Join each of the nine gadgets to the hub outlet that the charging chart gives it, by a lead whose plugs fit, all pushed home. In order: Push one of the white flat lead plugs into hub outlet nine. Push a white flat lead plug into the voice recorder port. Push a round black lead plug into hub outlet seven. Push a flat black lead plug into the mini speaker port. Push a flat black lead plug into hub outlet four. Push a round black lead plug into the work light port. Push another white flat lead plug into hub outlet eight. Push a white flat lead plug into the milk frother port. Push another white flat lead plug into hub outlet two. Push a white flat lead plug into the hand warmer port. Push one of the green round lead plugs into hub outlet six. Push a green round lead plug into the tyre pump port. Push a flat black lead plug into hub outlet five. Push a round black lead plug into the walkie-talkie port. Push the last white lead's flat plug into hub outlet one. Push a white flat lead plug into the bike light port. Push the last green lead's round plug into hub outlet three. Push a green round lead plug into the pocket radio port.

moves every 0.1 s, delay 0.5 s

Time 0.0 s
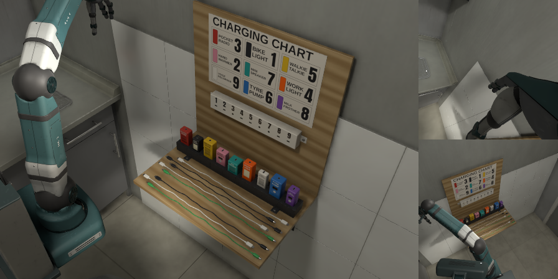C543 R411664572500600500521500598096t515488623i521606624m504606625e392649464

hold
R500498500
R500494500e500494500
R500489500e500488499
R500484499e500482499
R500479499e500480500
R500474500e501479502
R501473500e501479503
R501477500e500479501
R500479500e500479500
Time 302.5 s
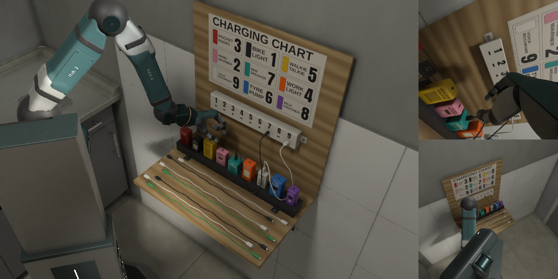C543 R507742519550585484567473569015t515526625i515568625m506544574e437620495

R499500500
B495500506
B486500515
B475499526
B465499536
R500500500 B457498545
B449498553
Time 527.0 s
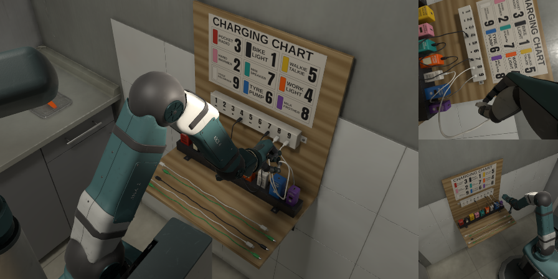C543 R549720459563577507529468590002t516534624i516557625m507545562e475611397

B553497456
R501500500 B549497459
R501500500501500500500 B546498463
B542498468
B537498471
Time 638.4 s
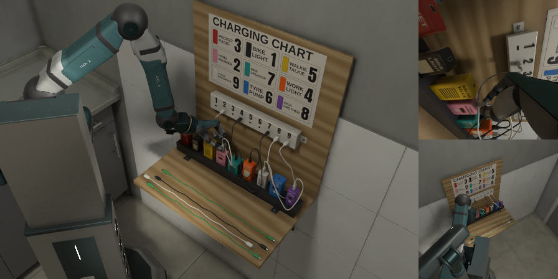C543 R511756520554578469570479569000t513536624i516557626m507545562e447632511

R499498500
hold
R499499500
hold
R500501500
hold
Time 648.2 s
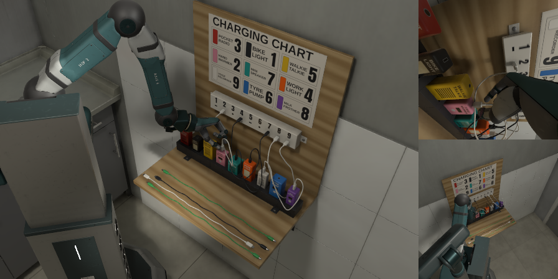C543 R511753520554578469570480569008t515531624i515564626m506543574e445629511

Rt500505500i501493500
R500501500
Rt500505500i501493500
Rt500501500i500497499
Rt501506498i501492497m500500499
Rt500502500i500500499m500500501
R500501500i500502501
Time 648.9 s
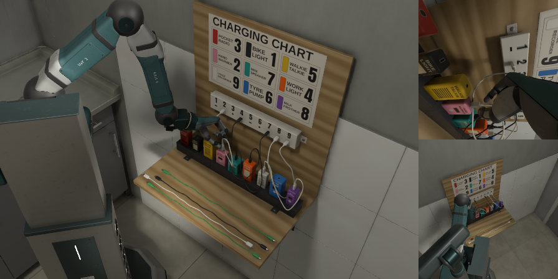C543 R511752520554578469570480569004t515533624i516560626m506543574e444629510

Rt500503499i500498499m500501500
R500502500t501511496i502489496m500500497
R500502500t500500501i500501500m500501500
Rm500500501
Ri499503501
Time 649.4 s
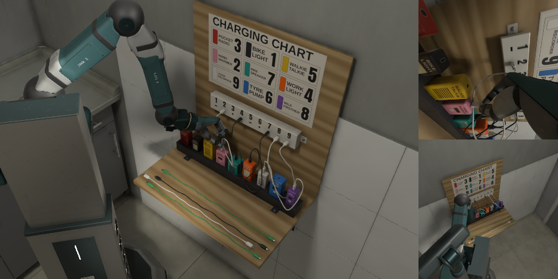C543 R511752520554578469570480569000t515538624i516555625m506543574e444629510

Rt500498500
hold
R500501500t501504500i501495500
R500502500
R500503500t501505500i501494499
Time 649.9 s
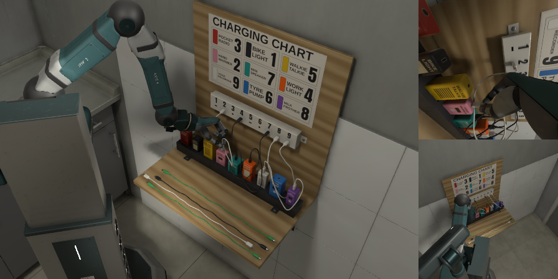C543 R511753520554578469570480569000t515539625i516556625m506544574e445629511

R500504500t501506499i501493498
R500505500t502506499
Ri500497499
Rt503507498i502491497m500500499
Rt504513495i503483494m500500497
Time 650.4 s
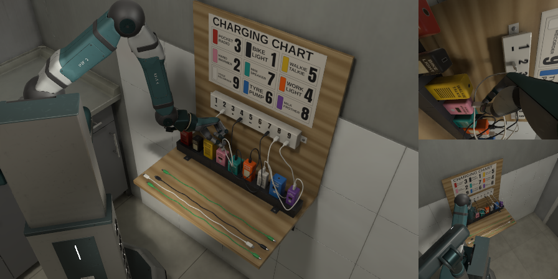C543 R511753520554578469570479569000t514540625i516555626m506544574e445630511

Rt504517493i504478492
Rm500500497
Rm500500497
R499504500m500500497
R498505500m500500497
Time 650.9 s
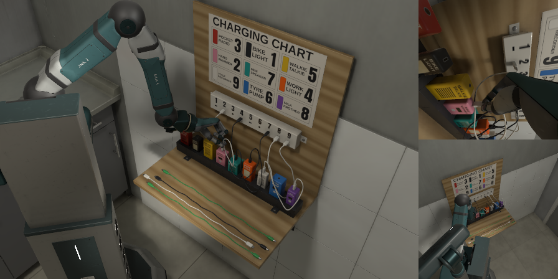C543 R511754520554578469570479569000t513543625i516556626m506544574e445630511

R497506500m500500497
R498507500i504480492m500500497
Rm500500497
R499507499m500500497
Rm500501498
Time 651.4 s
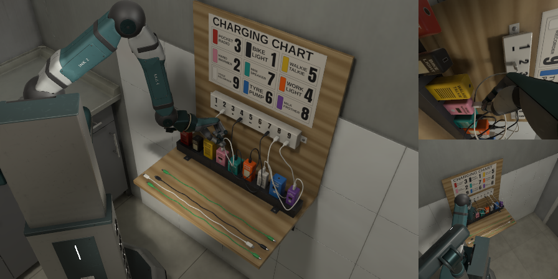C543 R511754520554578469570479569000t512544624i516553626m506544569e445630511

hold
hold
R498508499
R498509499
hold
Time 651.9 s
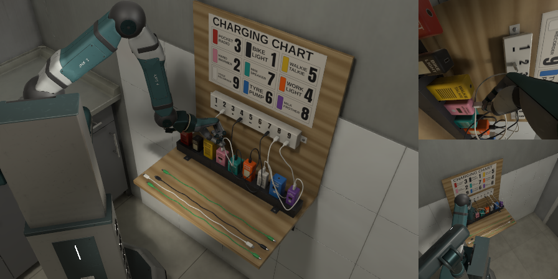C543 R510754520555578469569479569000t512545624i516554626m506544564e446631511

R499507499m500500499
hold
hold
Rt505516494
hold
hold
